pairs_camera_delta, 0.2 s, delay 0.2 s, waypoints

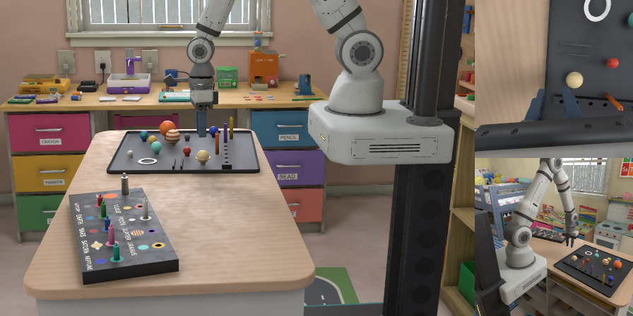R -99 -74 1694, -1 96 29, -21 -29 93, 27. Base. Camera 553, 1 -95 -30

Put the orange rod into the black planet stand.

position x=+20 y=-30 z=+95 rotation rx=+0.3 ry=+0.2 rz=-0.3 | base forward=+0 left=+0 turn_left=+0.0
